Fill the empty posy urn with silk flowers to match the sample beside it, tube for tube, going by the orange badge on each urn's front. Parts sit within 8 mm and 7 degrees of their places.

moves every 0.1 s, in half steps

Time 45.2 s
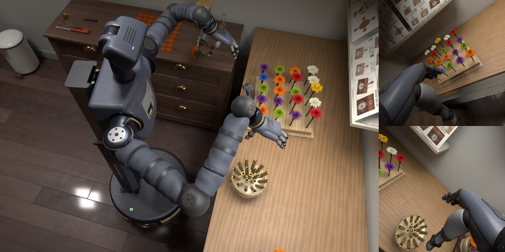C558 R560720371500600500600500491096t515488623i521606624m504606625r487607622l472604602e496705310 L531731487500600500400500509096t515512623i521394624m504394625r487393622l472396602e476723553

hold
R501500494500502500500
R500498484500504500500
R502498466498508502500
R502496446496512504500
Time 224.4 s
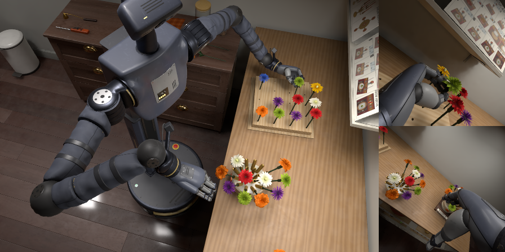C558 R495709324500600500598500480096t515488623i521606624m504606625r487607622l472604602e399686306 L628773478518514403402508483005t515464624i524444625m506444624r490458556l478458551e545713534

L476448497502478480500t502493498
L472456495502474478500t502492498i499504499m500503499
L467462492503472476500t502491497i499505498m500504498
L459466491503472474500t502490497
L451466486503474474500i499506498m499505498e441530521
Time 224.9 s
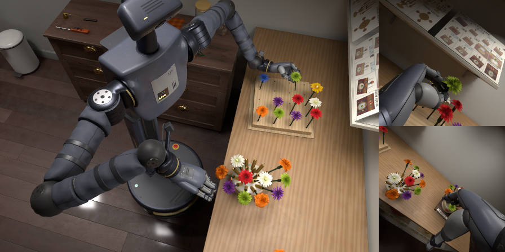C558 R495709324500600500598500480096t515488623i521606624m504606625r487607622l472604602e399686306 L620760476545510411414530460005t515464624i524444625m507444624r490457556l478458551e536709540

L444468478503478474500e448532514
L437474467505484476500
L431480452504490480500
L426482439504496484500
L422484423504504486500e476532495
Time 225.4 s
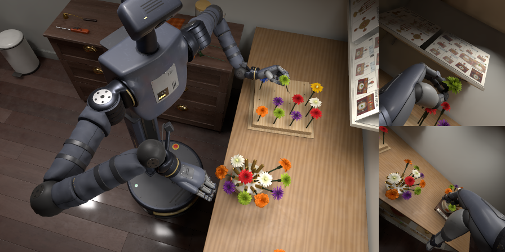C558 R495709324500600500598500480096t515488623i521606624m504606625r487607622l472604602e399686306 L605754466556504417425545452004t515464624i524444625m506445624r490457556l478458551e523718543

L422488409505512491500e489532489
L429492397505516493500e498538484
L436494390505520494500e505544476
L445496385506524499500e511546471
L451498382508526499500e516546466
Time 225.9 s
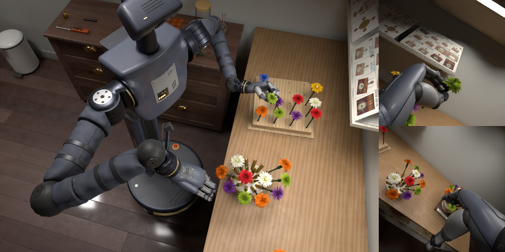C558 R495709324500600500598500480096t515488623i521606624m504606625r487607622l472604602e399686306 L585752435542505409421552466004t515464624i524445625m506445624r490457556l478458551e522730538

L459500381508530499500
L463502379506536501500
L465506379506542501500
L465508383506544499500
L455514400506542497500
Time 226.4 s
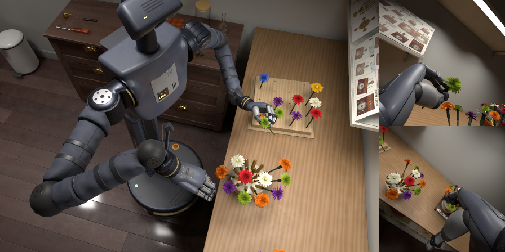C558 R495709324500600500598500480096t515488623i521606624m504606625r487607622l472604602e399686306 L573752403510509401416554496004t515464624i524445625m506445624r490457556l478458551e530742524

L441518417504538496500
L425522433500532496500
L410526445498526496500
L394532456497522494500
L385534465495518493500
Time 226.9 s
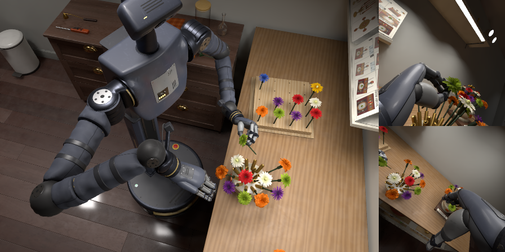C558 R495709324500600500598500480096t515488623i521606624m504606625r487607622l472604602e399686306 L549759387486508401421559516004t515464624i524445625m506445624r490457556l478458551e532750514

L389536471495514493500e477532471
L398534476495510493500
L418534481495508493500
L439532485496506496500
L469528488498504498500
